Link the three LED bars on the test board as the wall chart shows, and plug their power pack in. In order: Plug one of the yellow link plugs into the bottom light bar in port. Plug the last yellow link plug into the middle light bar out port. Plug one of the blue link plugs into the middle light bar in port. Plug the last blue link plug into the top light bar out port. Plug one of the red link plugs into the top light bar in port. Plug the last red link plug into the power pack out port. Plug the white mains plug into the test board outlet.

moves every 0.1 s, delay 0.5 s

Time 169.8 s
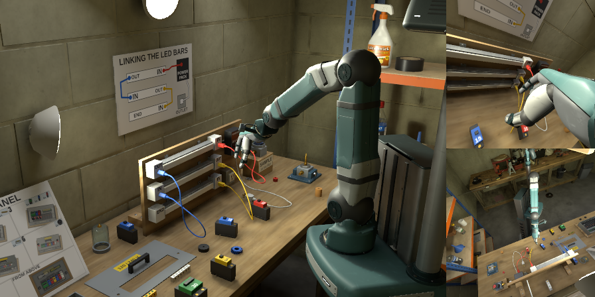C519 R515641617468595502481491598038t515510624i515583625m506544574e580550523

B500500505
B500500514
B500500527
R499500499 B500500538
B500500548
B500500556
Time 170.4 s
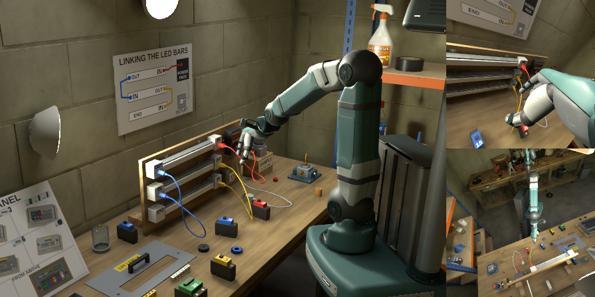C519 R516639618465594502487492599038t515510624i515583625m506544574e581550523

B500500564
R500500499 B500500570
B500500575
B500500579
B500500581
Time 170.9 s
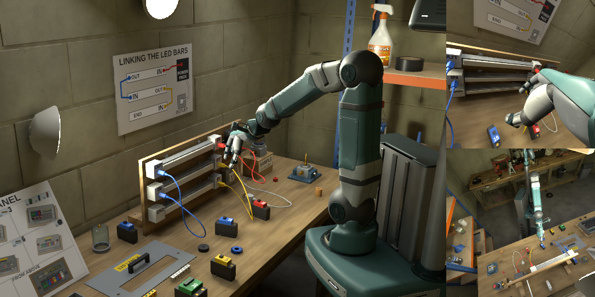C519 R505639607465594498474493596038t515510624i515583625m506544574e581550521

R499500500 B500500582
B500500581
B500500578
B500500573
B500500567
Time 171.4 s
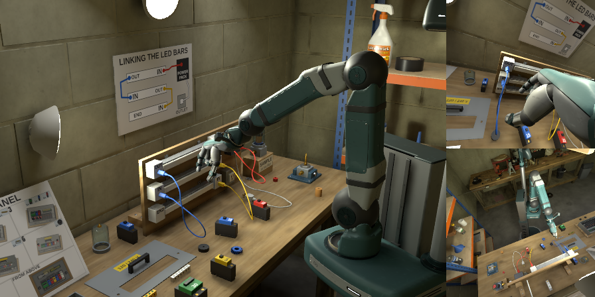C519 R486639579467594488449493586038t515510624i515583625m506544574e582550517

R500500500 B500500560
B500500552
R500500500 B500500543
B500500533
R500500500 B500500522
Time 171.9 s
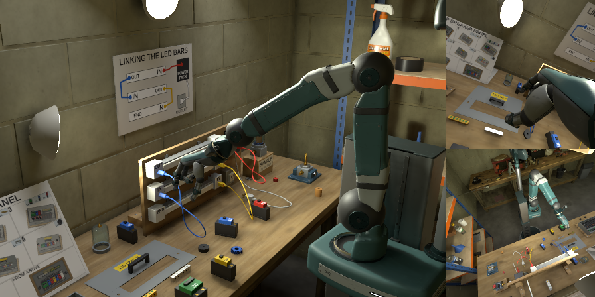C519 R474639545471594479427493568038t515510624i515583625m506544574e585550513

B501500510
R500500501 B505500501
B515500494
B529499489
B543499485
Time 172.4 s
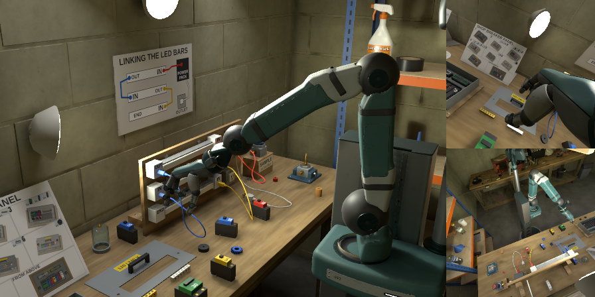C519 R472639525475594475417493555038t515510624i515583625m506544574e587550511

B553499484
B560499482
B563499480
B562499480
B557499481
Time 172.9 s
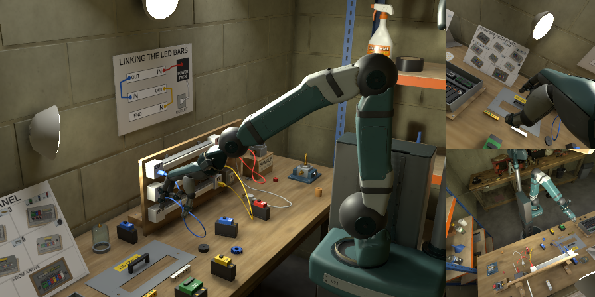C519 R468639520474594475418492556038t515510624i515583625m506544574e584550506

B549499483
B539499487
B526500492
B511500497
B502500496
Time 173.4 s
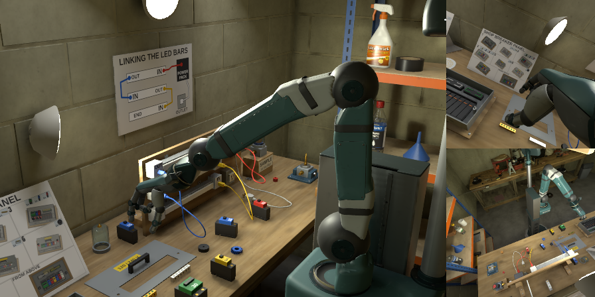C519 R451639502473594477422492562038t515510624i515583625m506544574e566550480

B499500488
B500500477
R499500499 B500500466
B500500458
B500500450
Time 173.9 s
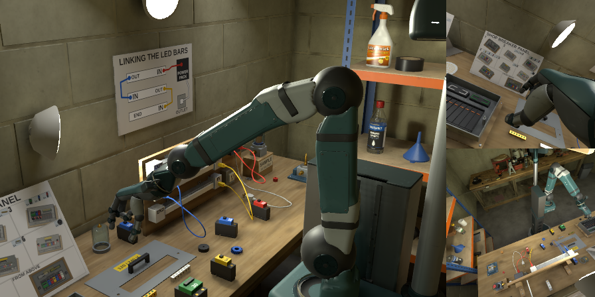C519 R443639494472594478424492565038t515510624i515583625m506544574e555550466

B500500443
R500500500 B500500437
R500500501 B500500431
B500500425
B500500421
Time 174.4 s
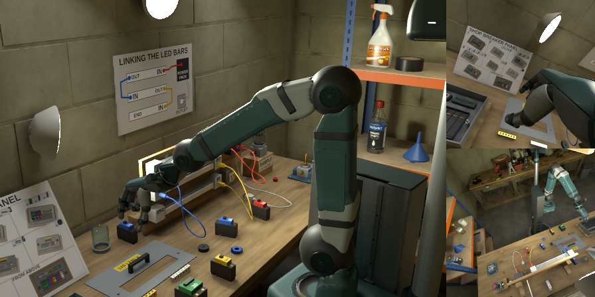C519 R446639508470594481431492572038t515510624i515583625m506544574e554550468

B500500419
R501500501 B500500417
B500500416
B500500417
R500500500 B500500418
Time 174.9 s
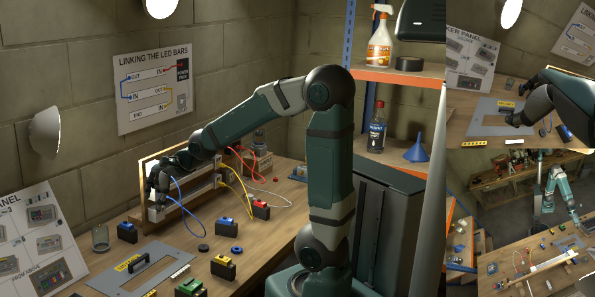C519 R457639537467594490452492587038t515510624i515583625m506544574e552550471

B500500421
B500500425
B500500431
R500500500 B500500437
B500500443
